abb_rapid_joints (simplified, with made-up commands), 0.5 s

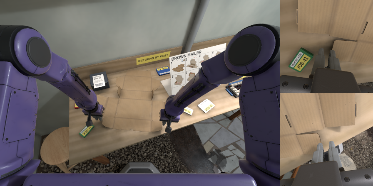R joints 124 -1 16 117 -54 -16 76, 388 -150 818, 0 1 -100, -9 -100 -1, 14. L joints 125 -1 0 113 10 -13 -7, 420 243 818, 0 0 -100, -9 -100 0, 12. Torso joints 792. Base. Head 0 55. Camera 121 0 1497, 58 0 -82, 0 -100 0
T_ROB_R: MoveAbsJ [124.1,-0.8,15.7,117.2,-53.9,-16.3,75.7], v10, fine, tool0;
T_ROB_R: g_MoveTo 14.0;
T_ROB_L: MoveAbsJ [124.6,-1.3,-0.4,113.2,9.7,-13.1,-7.3], v10, fine, tool0;
T_ROB_L: g_MoveTo 12.5;
Set_torso [792.1];
Set_base [0.0,0.0,0.0];
Set_head [0.0,54.9];

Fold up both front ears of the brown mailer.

T_ROB_R: MoveAbsJ [119.2,-6.6,14.4,113.0,-53.3,-12.7,76.8], v80, fine, tool0;
T_ROB_R: g_MoveTo 0.4;
T_ROB_L: MoveAbsJ [119.2,-3.2,0.6,110.3,9.8,-9.9,-6.8], v80, fine, tool0;
T_ROB_L: g_MoveTo 0.4;
Set_base [-0.1,0.0,0.0];
